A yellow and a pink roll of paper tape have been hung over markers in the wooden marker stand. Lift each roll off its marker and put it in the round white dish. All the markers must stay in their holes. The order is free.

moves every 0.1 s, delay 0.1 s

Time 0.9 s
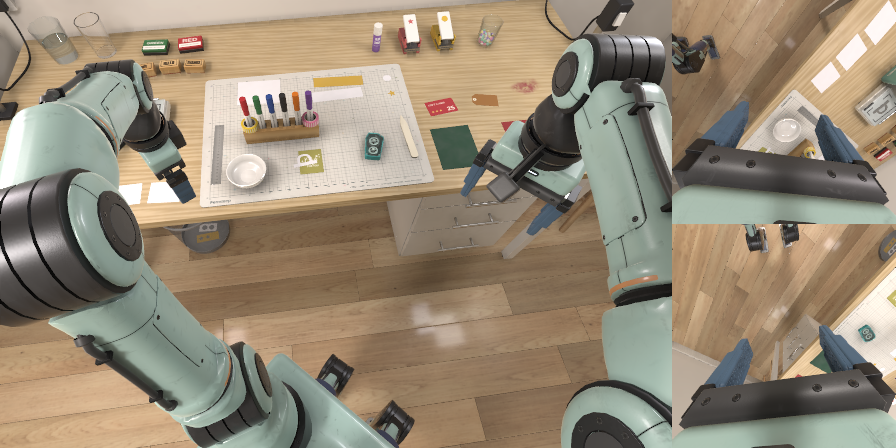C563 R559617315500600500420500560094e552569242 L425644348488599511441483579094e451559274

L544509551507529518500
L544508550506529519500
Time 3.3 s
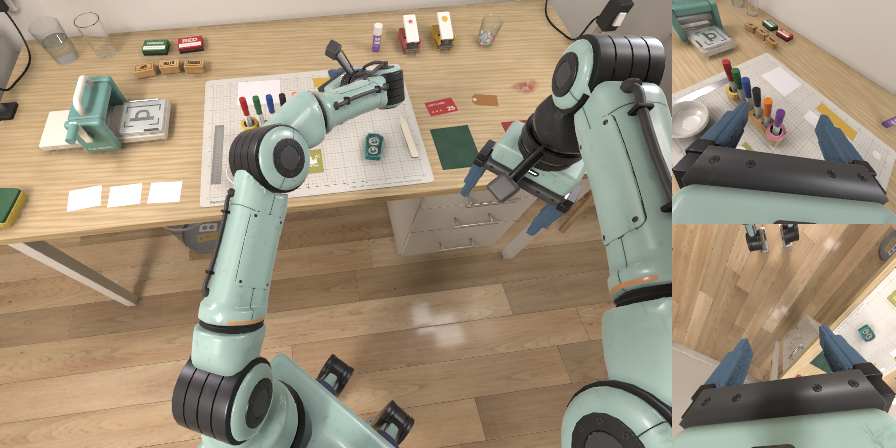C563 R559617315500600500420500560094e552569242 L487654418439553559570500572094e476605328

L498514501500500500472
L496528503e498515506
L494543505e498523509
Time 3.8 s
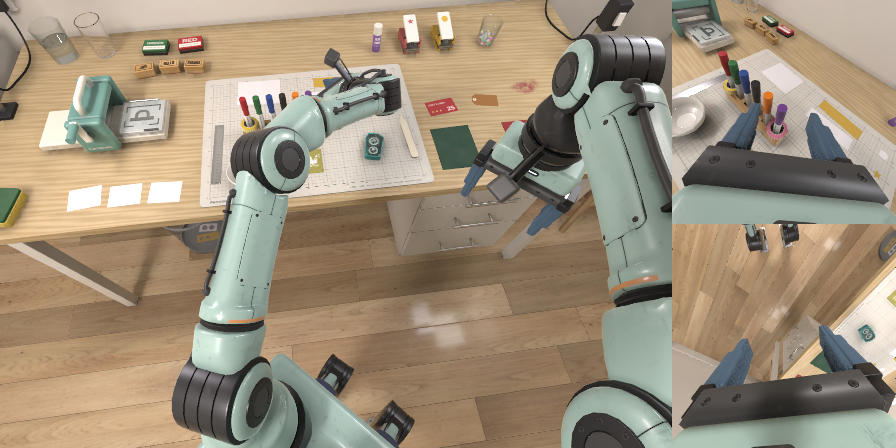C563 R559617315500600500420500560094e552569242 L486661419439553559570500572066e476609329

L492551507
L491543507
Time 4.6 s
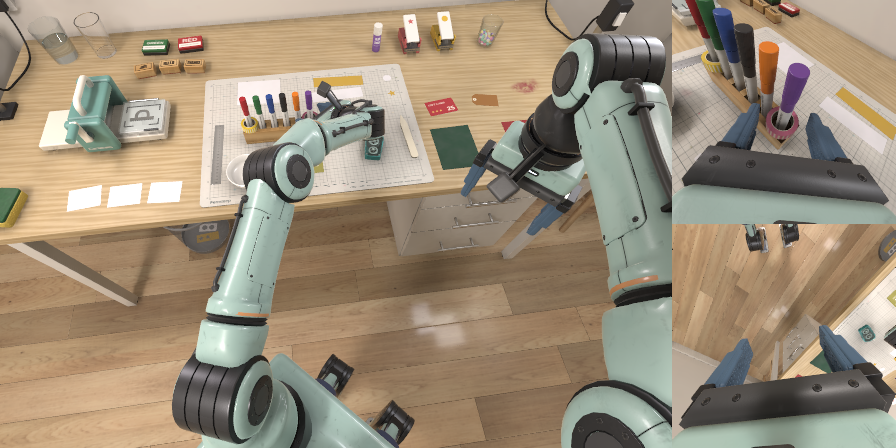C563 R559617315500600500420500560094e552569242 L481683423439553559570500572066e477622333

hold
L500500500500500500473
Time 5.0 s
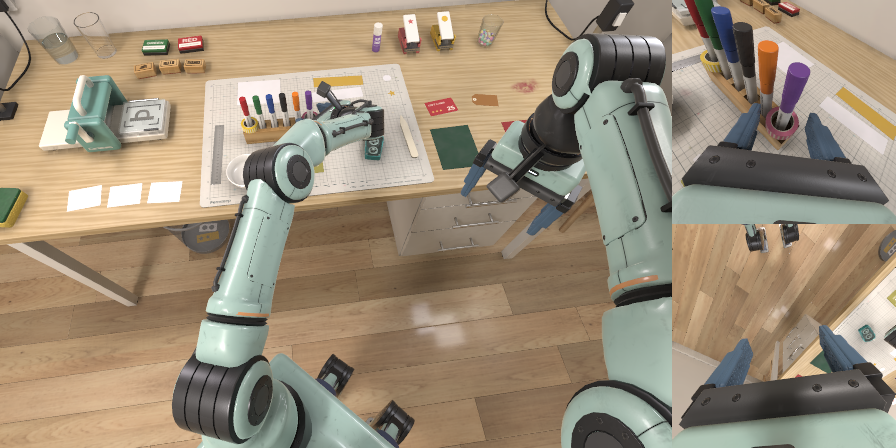C563 R559617315500600500420500560094e552569242 L481683423439553559570500572049e477622333

hold
hold
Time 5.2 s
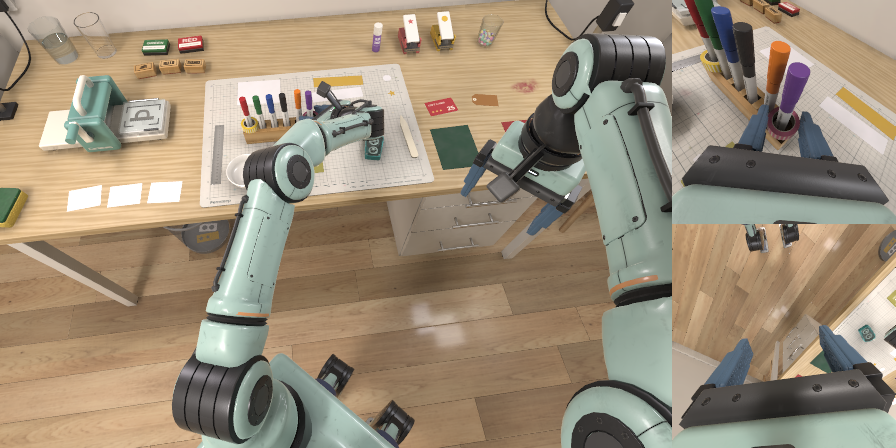C563 R559617315500600500420500560094e552569242 L481683423439553559570500572043e477622333

L500500500500500500494
L500499500
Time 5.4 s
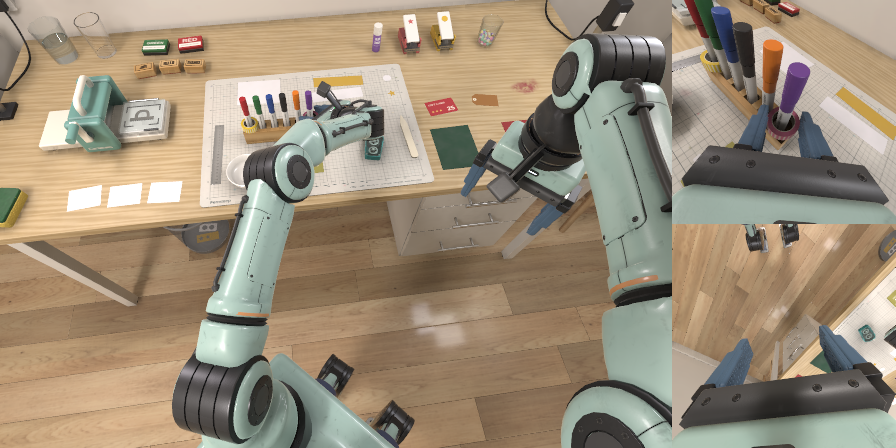C563 R559617315500600500420500560094e552569242 L481683423439553559570500572043e477622333

L501492499
L502481498
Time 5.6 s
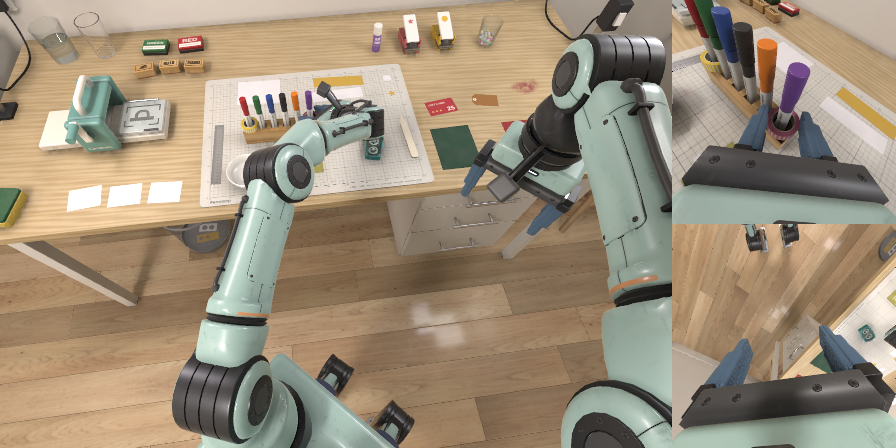C563 R559617315500600500420500560094e552569242 L481683423439553559570500572043e477622333

L503463498
L503448498e494472494
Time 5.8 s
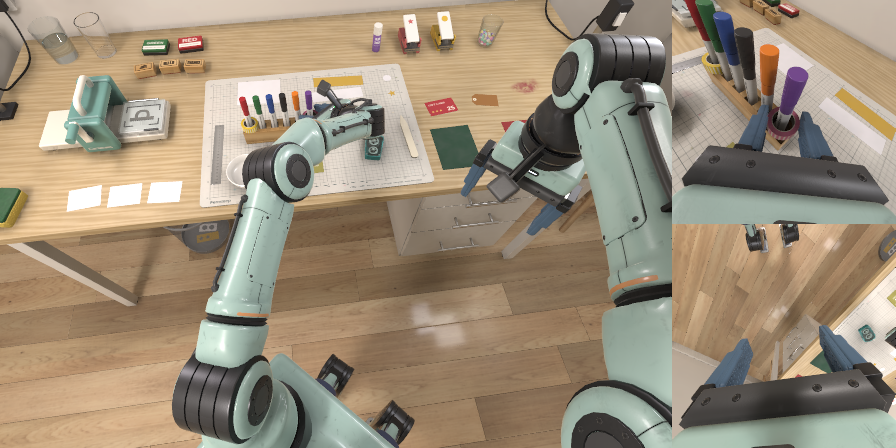C563 R559617315500600500420500560094e552569242 L481681423439553559570500572043e477620333

L502436499e493468492
L499432498e492467490
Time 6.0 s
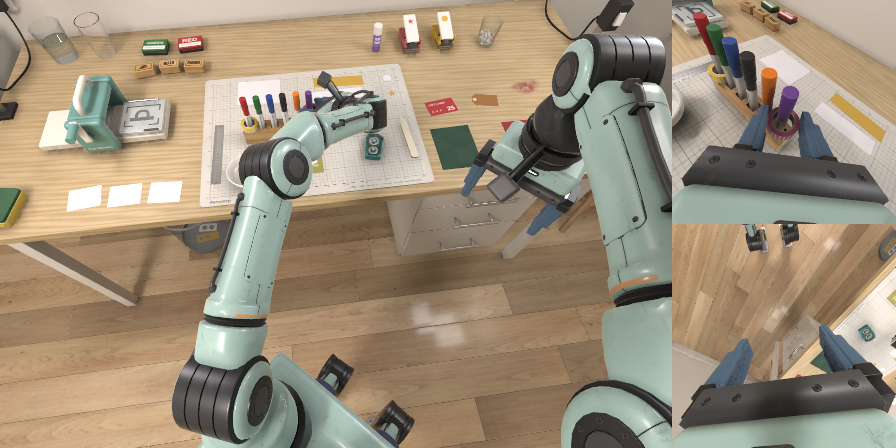C563 R559617315500600500420500560094e552569242 L482673423439553559570500572043e476616332

L493439494
L485451486
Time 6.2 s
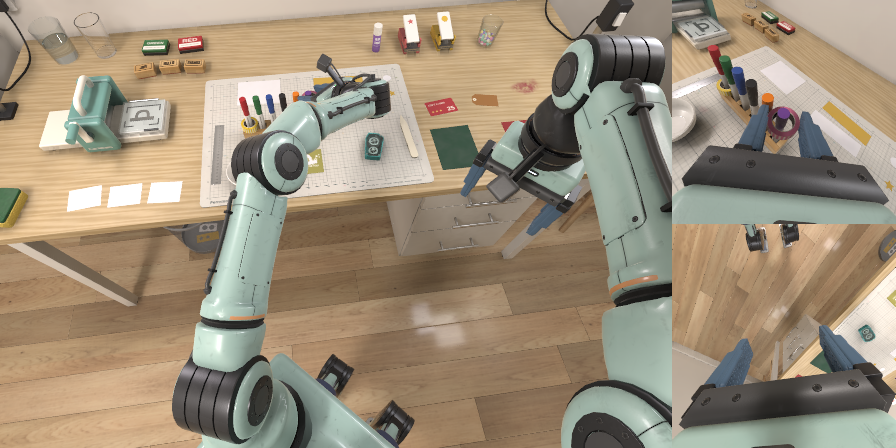C563 R559617315500600500420500560094e552569242 L482662423439553559570500572043e475611330

L473470475
L461485465
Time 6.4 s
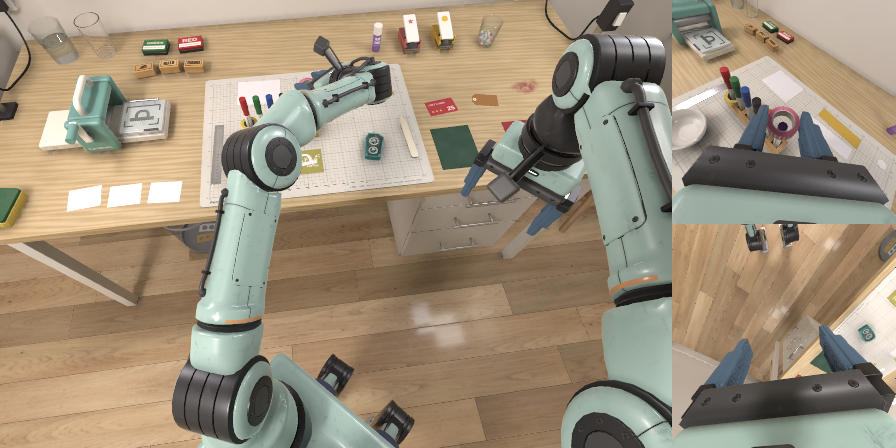C563 R559617315500600500420500560094e552569242 L479651420439553559570500572043e470601327

L454498459
L451502456
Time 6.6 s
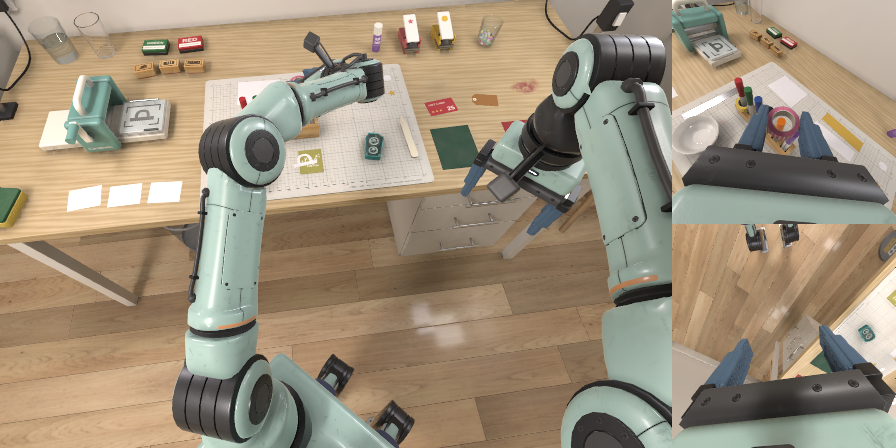C563 R559617315500600500420500560094e552569242 L475649416439553560570500571043e467597325

L451505455
L451505454e471465467
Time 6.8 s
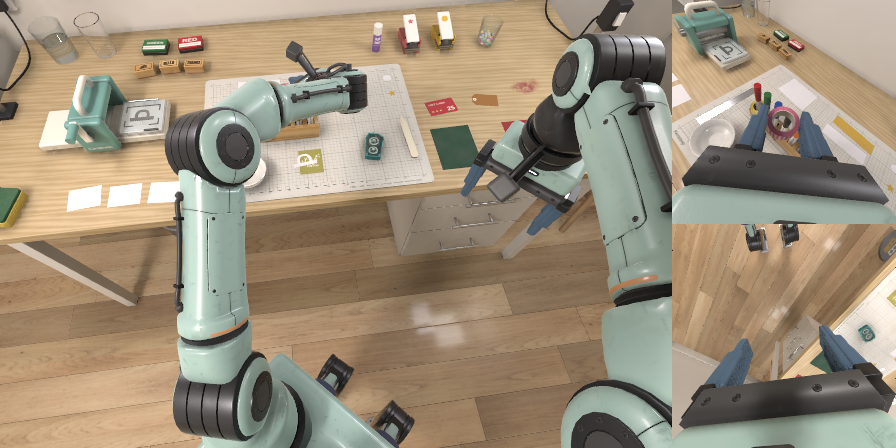C563 R559617315500600500420500560094e552569242 L465649407439553560570500571043e458586317

L451507454
L453510456
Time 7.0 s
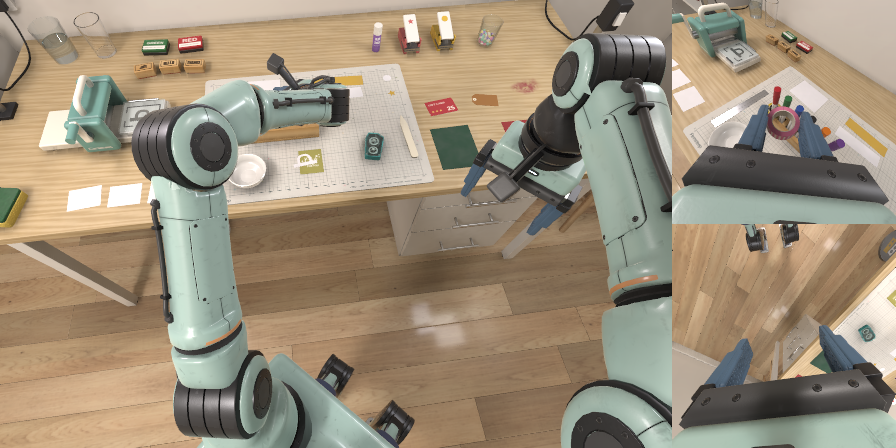C563 R559617315500600500420500560094e552569242 L457650400439553559570500572043e453580311

L458522461
L466536468
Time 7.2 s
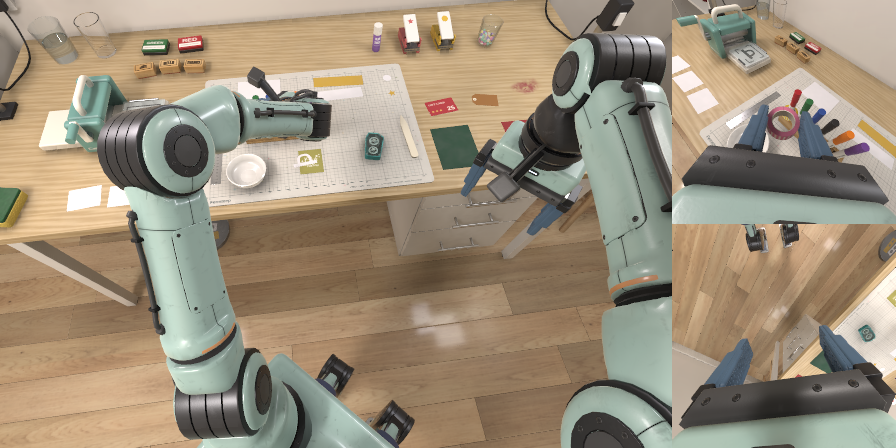C563 R559617315500600500420500560094e552569242 L451651394439553560570500572043e452578309

L478551479
L488558490
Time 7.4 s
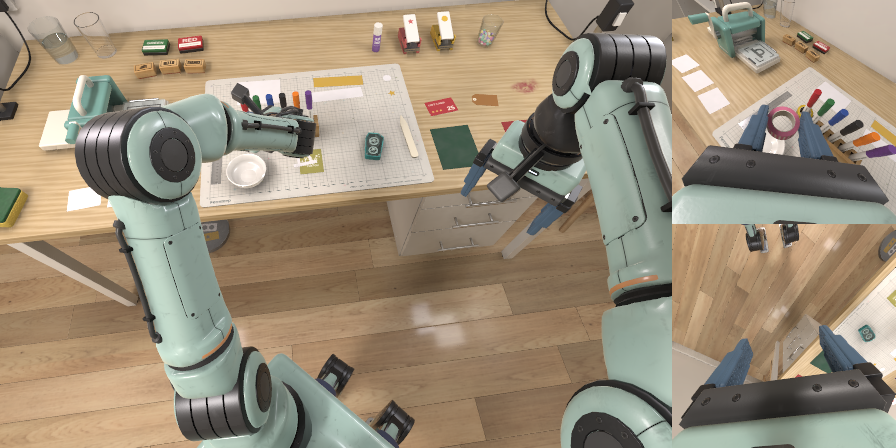C563 R559617315500600500420500560094e552569242 L444658387439553559570500572043e450577307

L496557497
L499550499
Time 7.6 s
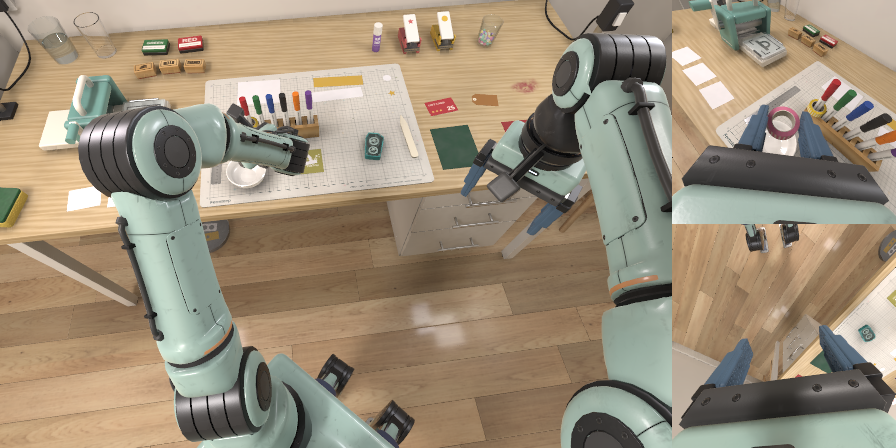C563 R559617315500600500420500560094e552569242 L442665386439553559570500572043e449579309

L501537500
L501524500e497518514
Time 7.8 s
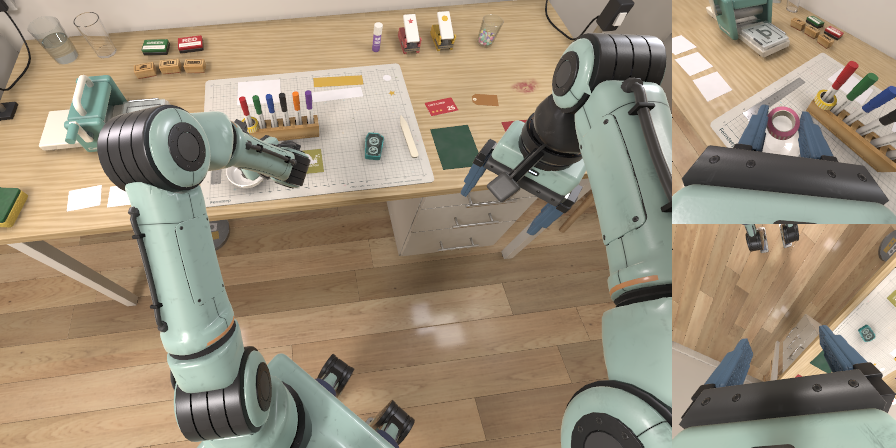C563 R559617315500600500420500560094e552569242 L442676385439553559569500572043e449586316

L501513500e497510508
hold
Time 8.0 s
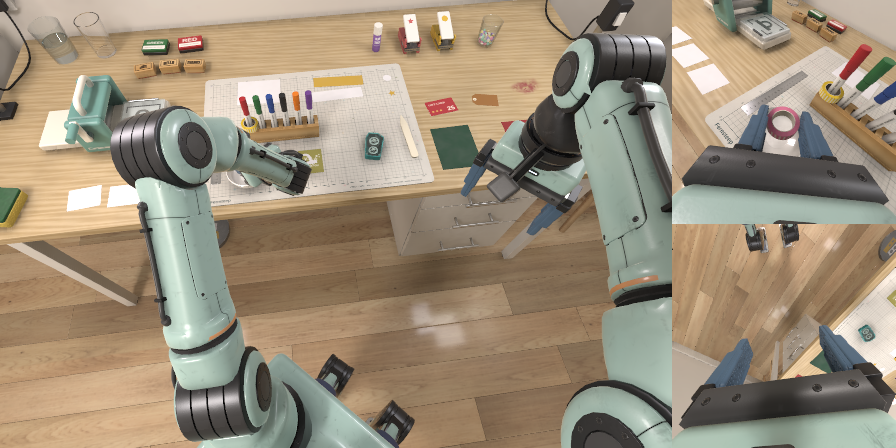C563 R559617315500600500420500560094e552569242 L442680385439553559570500572043e449588318

hold
L500500500
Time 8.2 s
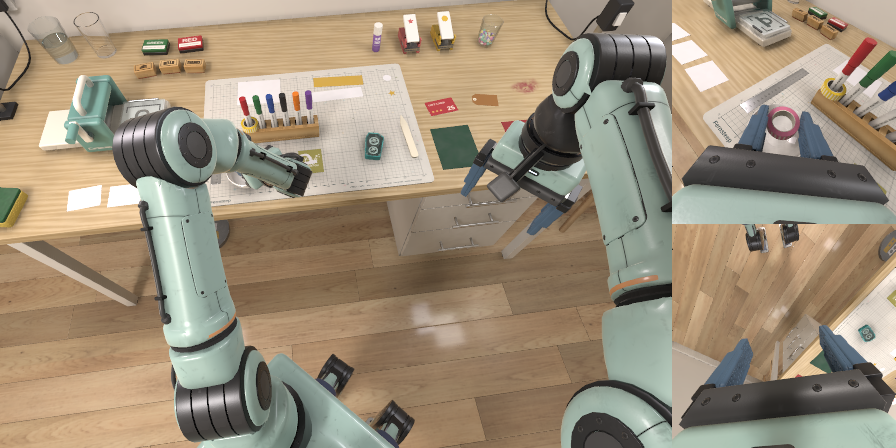C563 R559617315500600500420500560094e552569242 L442681385439553559570500572043e449589318

hold
hold
L499502501497500497500
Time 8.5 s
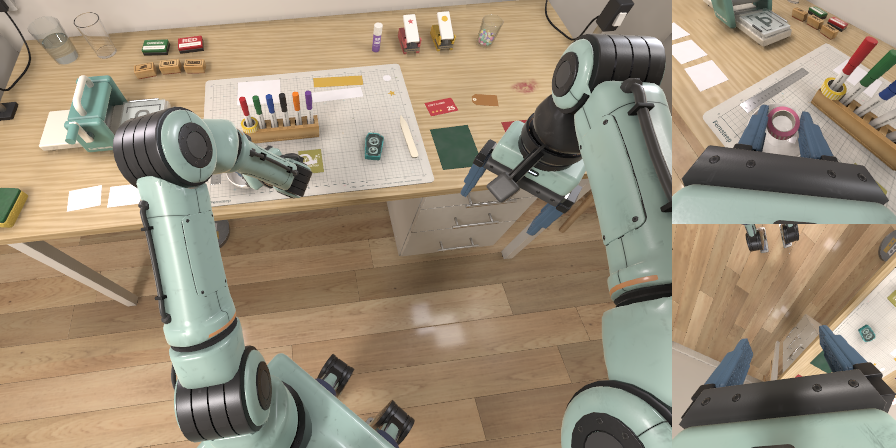C563 R559617315500600500420500560094e552569242 L442681385439553559570500572043e449589318

L499505501494500494500
L499507501490500490500
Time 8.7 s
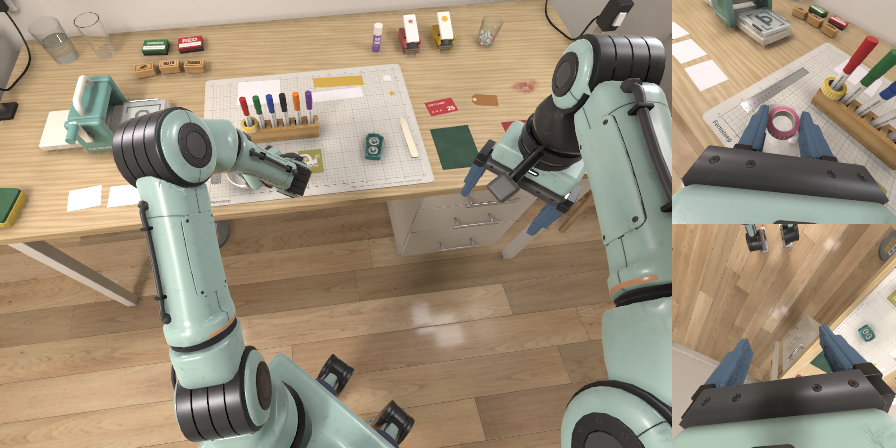C563 R559617315500600500420500560094e552569242 L442681385440555558570500572043e449589318

L499509500488500488500
L499511500488500487500
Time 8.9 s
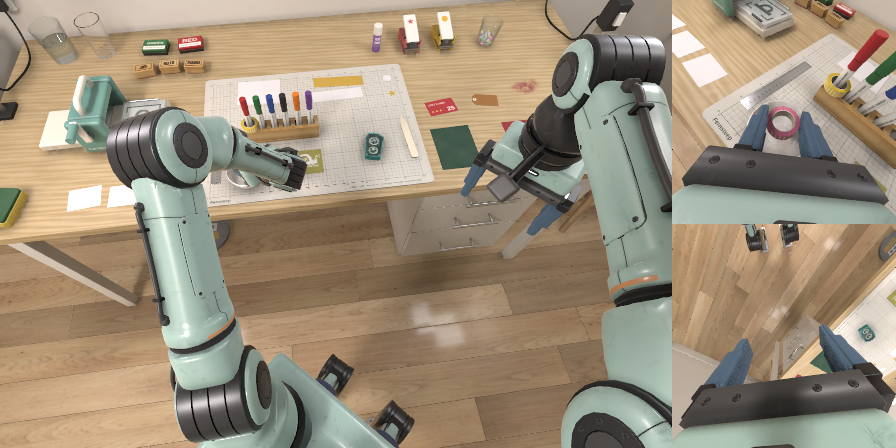C563 R559617315500600500420500560094e552569242 L442682386443561555570500572043e448588317

L498514501489500488500
L498518502492500492500
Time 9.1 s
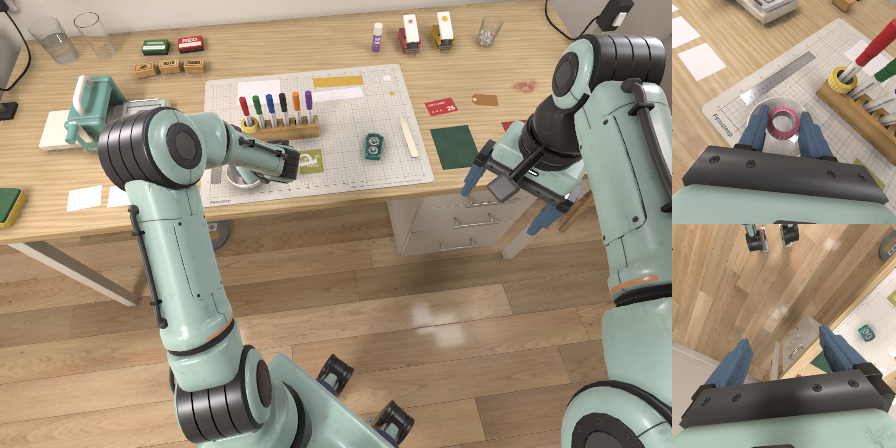C563 R559617315500600500420500560094e552569242 L441685386449571549569500572043e446586316

L497519503
L498517502
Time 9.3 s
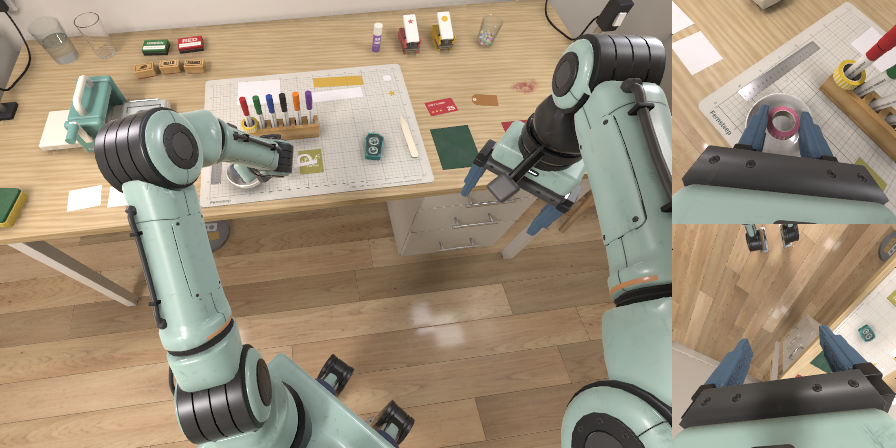C563 R559617315500600500420500560094e552569242 L441687386451574547570500572043e446587316

L499512501
hold
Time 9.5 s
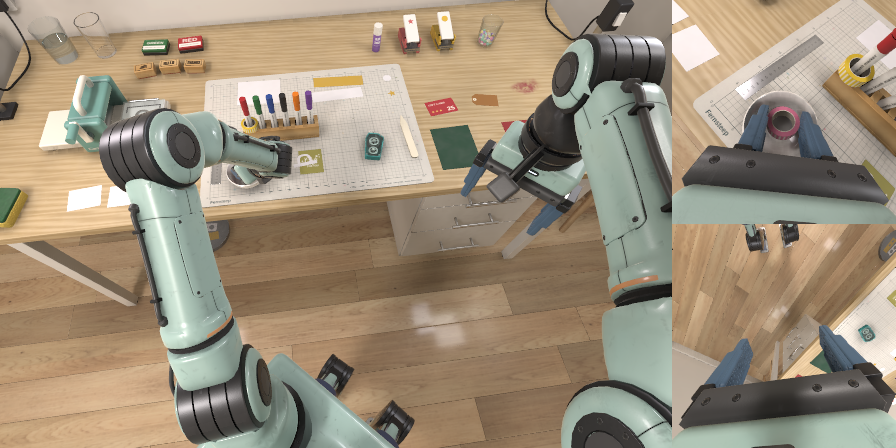C563 R559617315500600500420500560094e552569242 L441690386452574546569500572043e445589317

hold
hold
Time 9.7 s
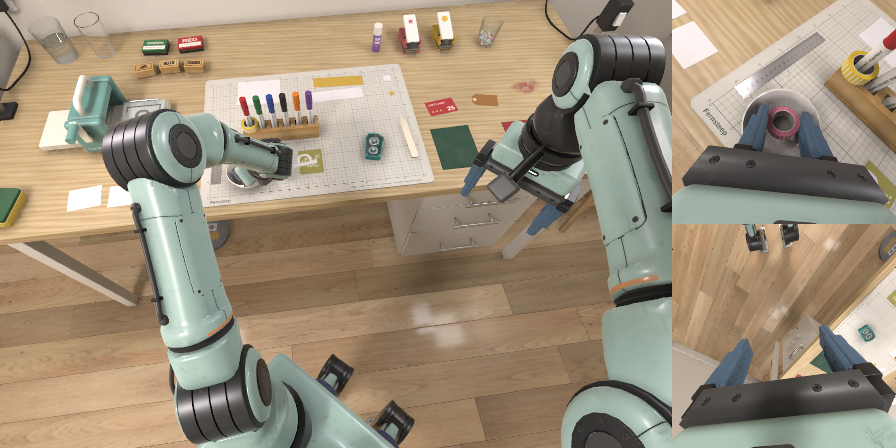C563 R559617315500600500420500560094e552569242 L441691386452574546569500572043e445590318

hold
L500500500500500499510
L500500500500500499504
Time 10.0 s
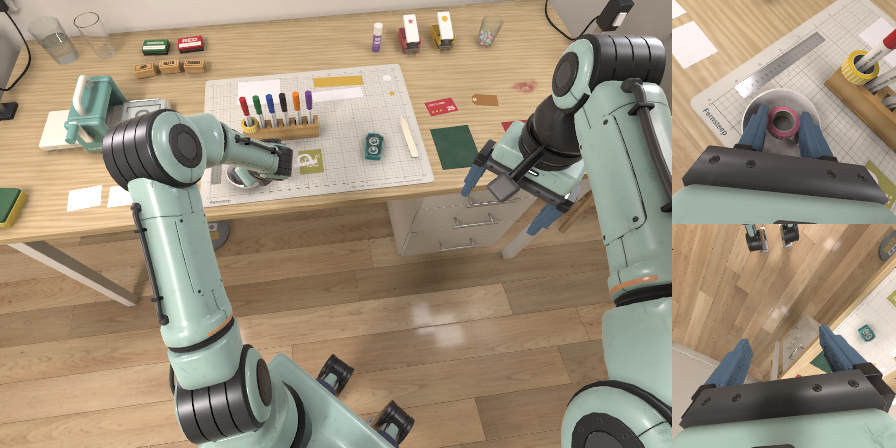C563 R559617315500600500420500560094e552569242 L441691386452574546569500572043e445590318

hold
hold
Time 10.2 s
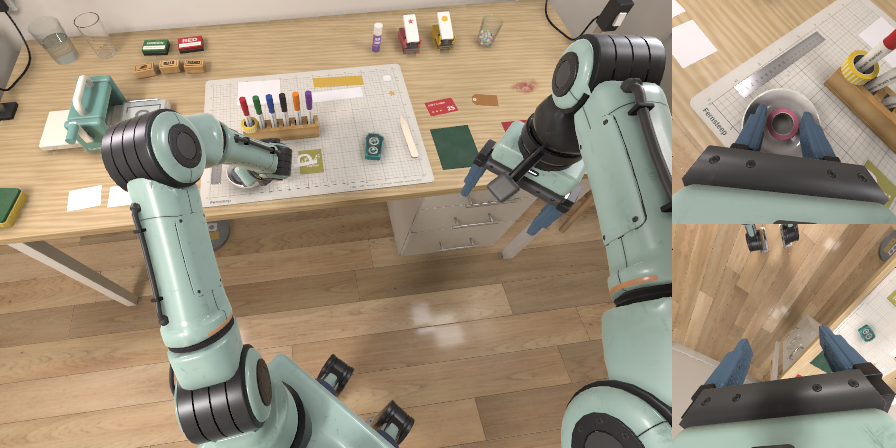C563 R559617315500600500420500560094e552569242 L441691386452575546569500572047e445589318

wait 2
L500484500
L500467500
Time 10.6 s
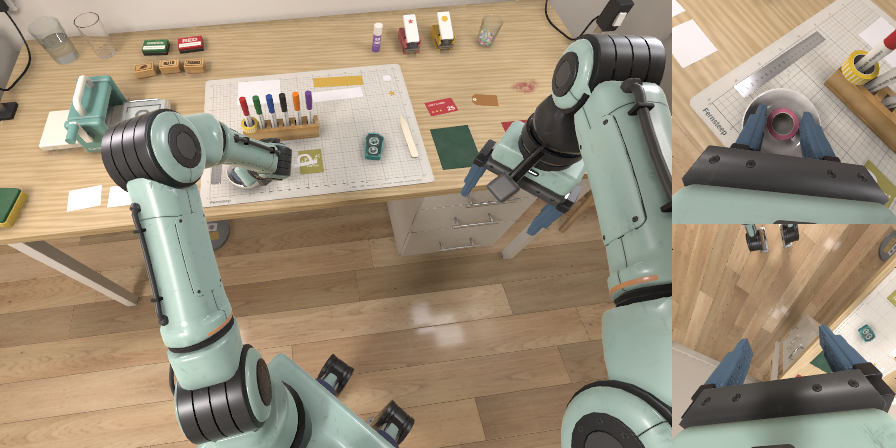C563 R559617315500600500420500560094e552569242 L441691386452575546569500572047e445589317

L500449500503497497500
L501444500506492492500
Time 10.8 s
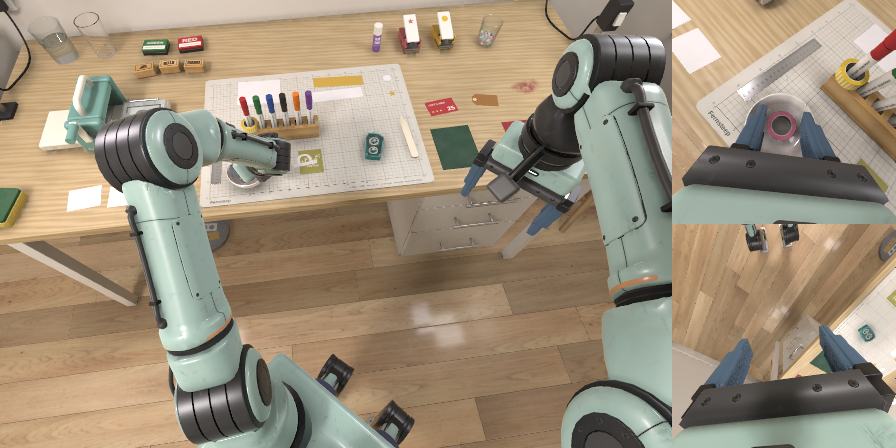C563 R559617315500600500420500560094e552569241 L441685386452574547569500572047e445587316

L501452500512480480500
L502463501518469469500
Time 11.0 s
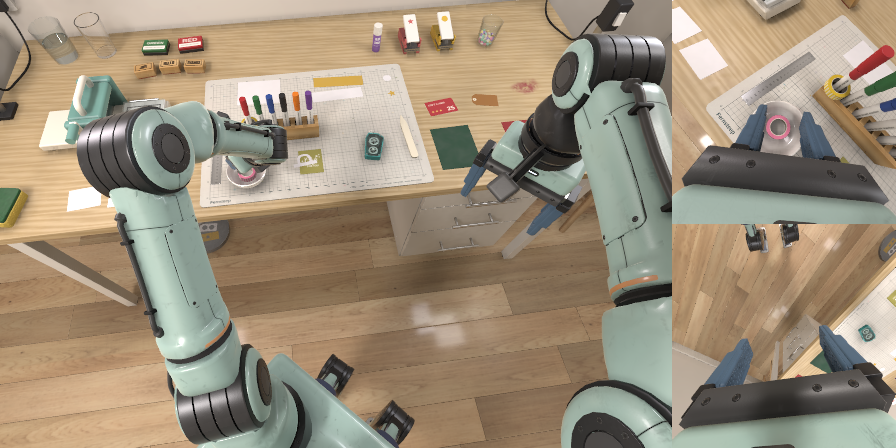C563 R559617315500600500420500560094e552569242 L441674386454575547563490577047e446579308

L503474501522460460500
L504478502523456457500
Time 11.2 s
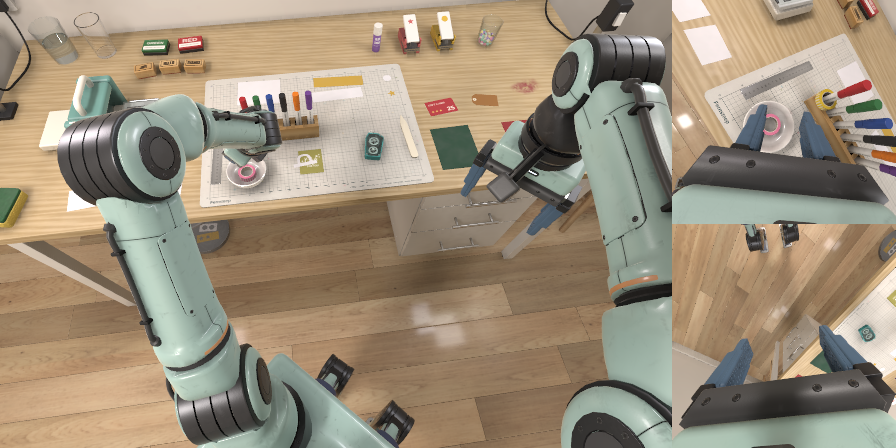C563 R559617315500600500420500560094e552569242 L441670386459578547548474584047e446577306

L503480502521454456500
L502481504519454456500
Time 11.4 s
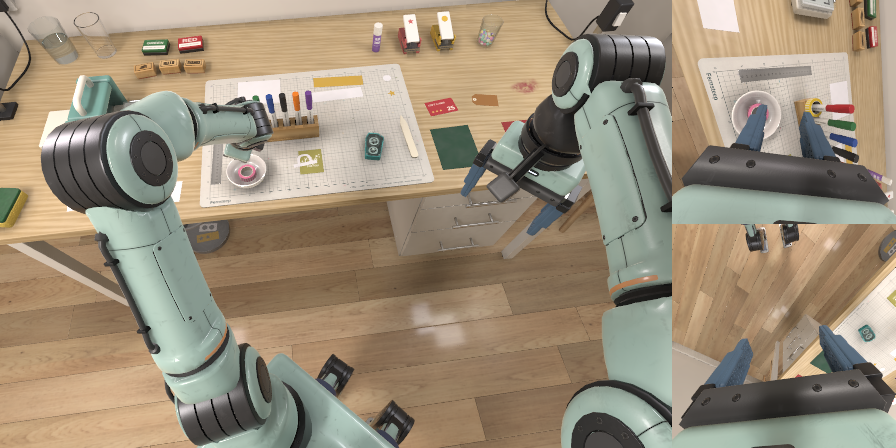C563 R559617315500600500420500560094e552569242 L442666387467581549517455587047e446573302

L502483505516453455500
L501484507514453455500
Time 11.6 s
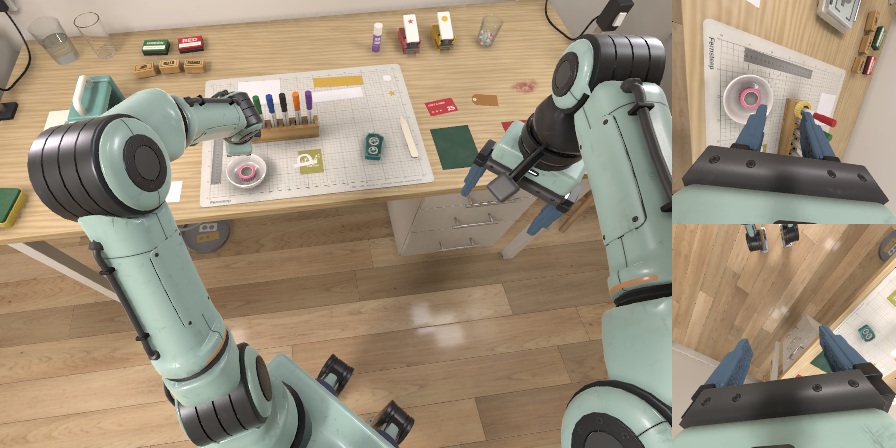C563 R559617315500600500420500560094e552569242 L442663387475583550482445582047e446571299

L501485508511452455500
L500486509508452455500
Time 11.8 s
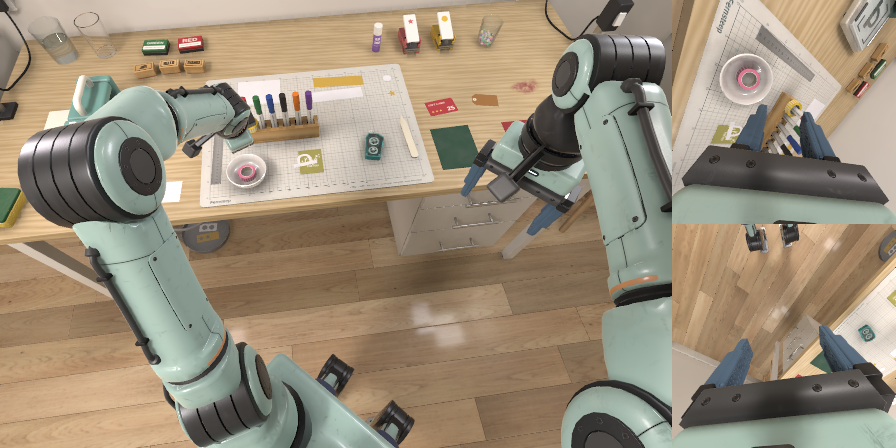C563 R559617315500600500420500560094e552569242 L442661388483584551447449568047e445570297

L501488511506452454500
L501489513504452454500
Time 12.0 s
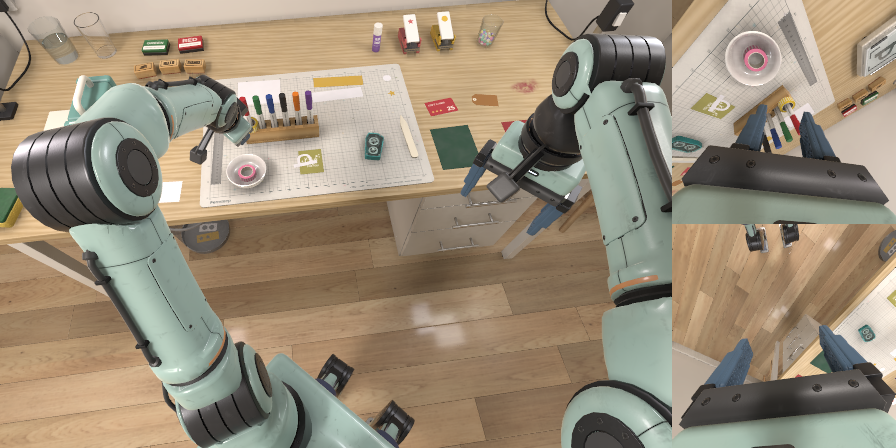C563 R559617315500600500420500560094e552569242 L442658390491585551420463547047e445569296

L500491514501452454500
L500493515499452453500e486508507
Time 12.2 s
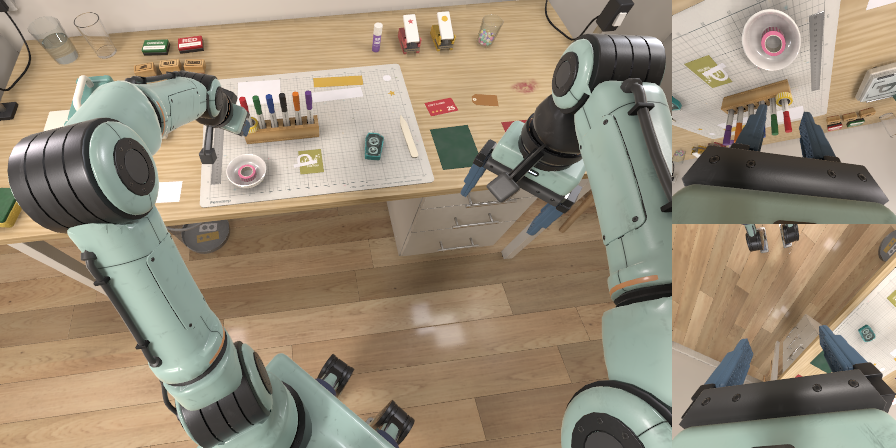C563 R559617315500600500420500560094e552569242 L442656392499585552403486521047e444570296

L499495515496452453500
L499496516494452453500
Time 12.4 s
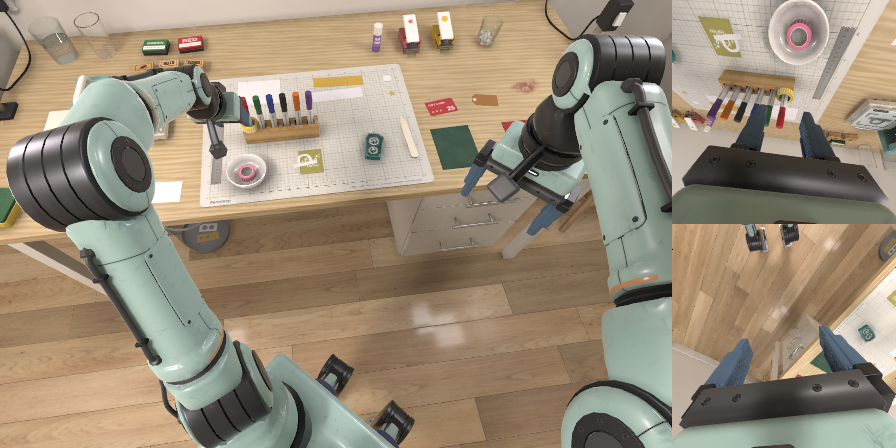C563 R559617315500600500420500560094e552569242 L442655394508585552401512494047e442571297

L499497517491453453500
L499498517489454454500
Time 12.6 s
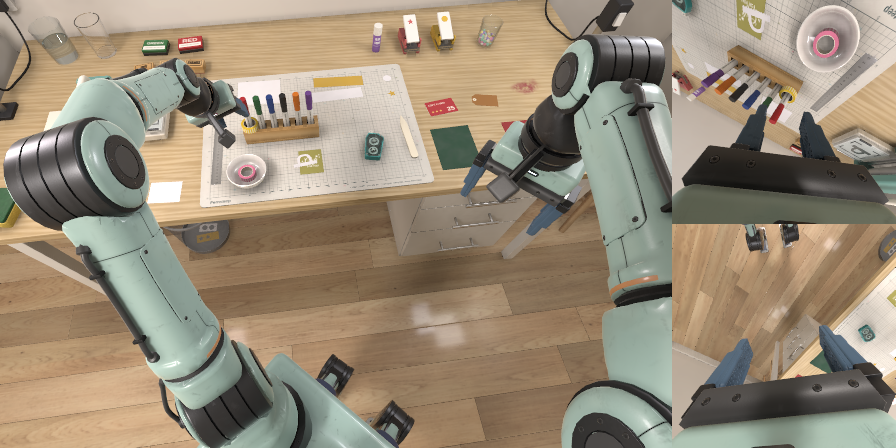C563 R559617315500600500420500560094e552569242 L442655397516584553413537467047e440573298

L498500517486454454500
L498501517484455454500
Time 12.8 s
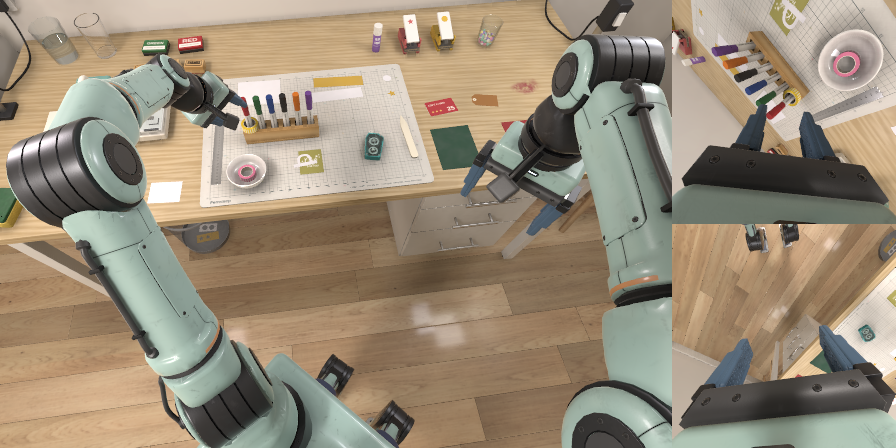C563 R559617315500600500420500560094e552569242 L441654400526581553445557439047e436577302

L498501517482456453500
L497501518480457453500
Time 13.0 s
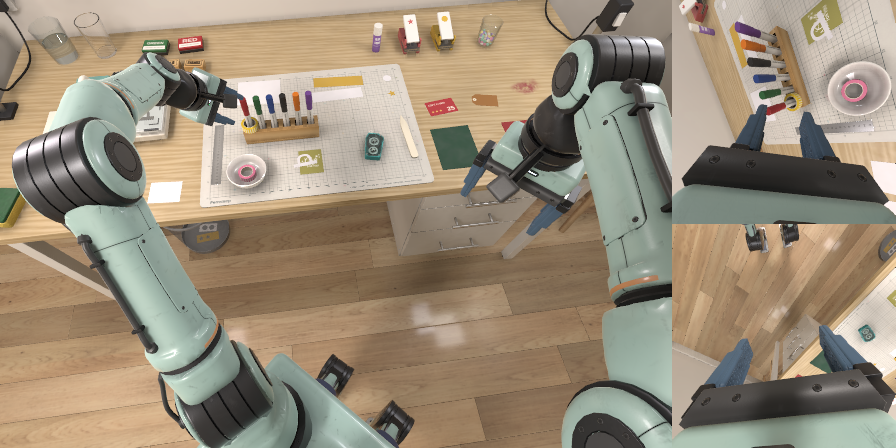C563 R559617315500600500420500560094e552569242 L441655402532579552470561427047e435578303

L497501519477458454500
L497502520475460455500
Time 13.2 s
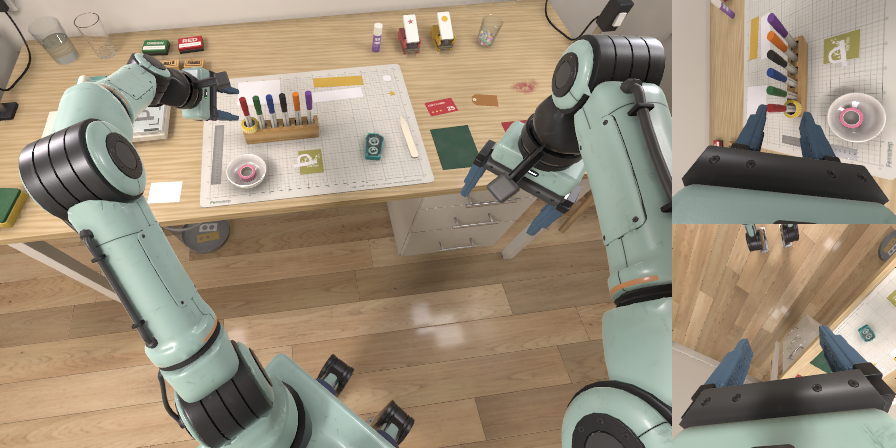C563 R559617315500600500420500560094e552569242 L441655405540575553505555417047e433582306

L496502519476464459500
L496502516479470465500
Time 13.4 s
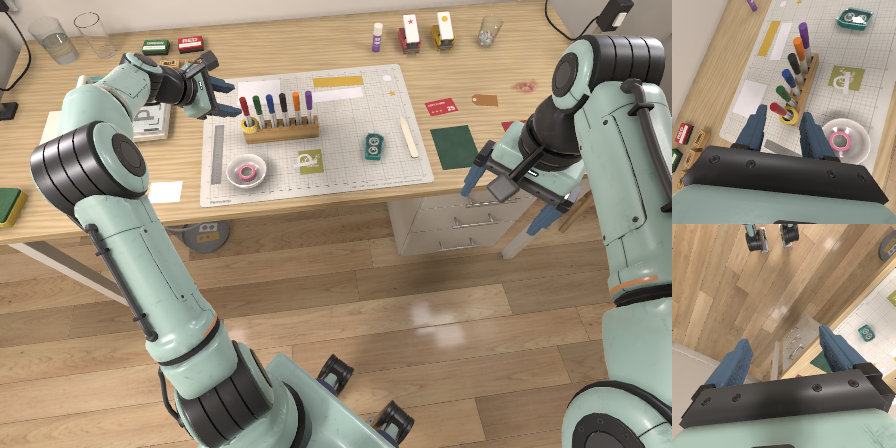C563 R559617315500600500420500560094e552569242 L440655409547571552537538415047e431586309

L497501513483477473500
L498501510487484480500
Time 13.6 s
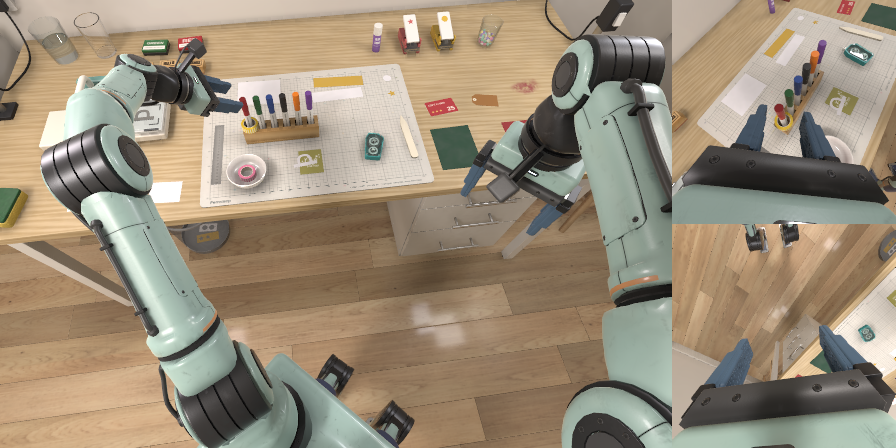C563 R559617315500600500420500560094e552569242 L439655412553567552560515421047e429592313

L499501507491490487500
L499501505495494492500
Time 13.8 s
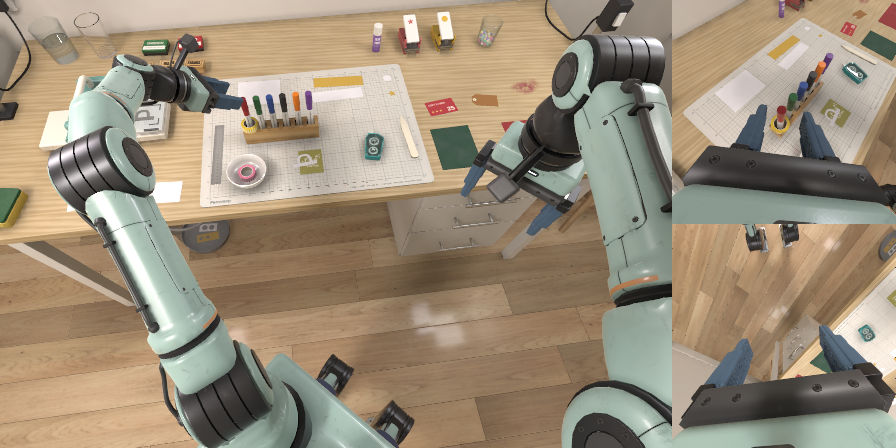C563 R559617315500600500420500560094e552569242 L439655413555565552565506424047e428594314

L499500502
hold
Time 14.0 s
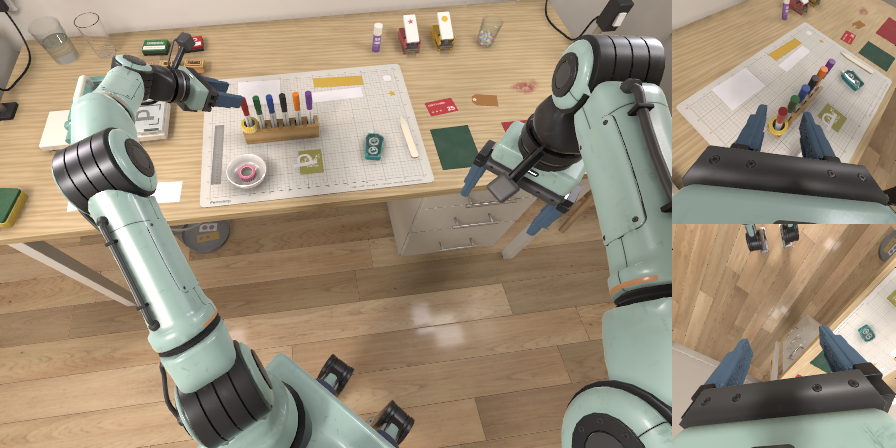C563 R559617315500600500420500560094e552569242 L439656414556564552568500426047e428596315

hold
hold
hold
